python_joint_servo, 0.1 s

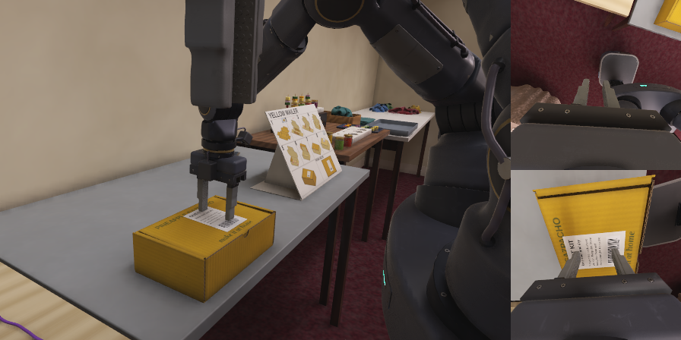R joints -47 76 -64 91 55 53 72, 517 -124 104, 3 -1 -100, -99 16 -3, 59. L joints -67 56 -132 112 -147 -89 112, 291 311 387, 0 0 -100, 0 -100 0, 25. Torso joints 579. Base. Camera 201 497 396, 34 -90 -28, -93 -36 5
right.servo_j([-0.813, 1.320, -1.125, 1.583, 0.965, 0.920, 1.250])
right.gripper.move(0.059)
left.servo_j([-1.173, 0.982, -2.300, 1.958, -2.568, -1.554, 1.958])
left.gripper.move(0.025)
torso.move(0.579)
base.move(0.000, 0.000, 0.000)

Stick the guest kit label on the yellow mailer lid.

right.servo_j([-0.799, 1.335, -1.106, 1.583, 0.978, 0.896, 1.242])
right.gripper.move(0.069)
left.servo_j([-1.172, 0.981, -2.299, 1.958, -2.568, -1.554, 1.958])
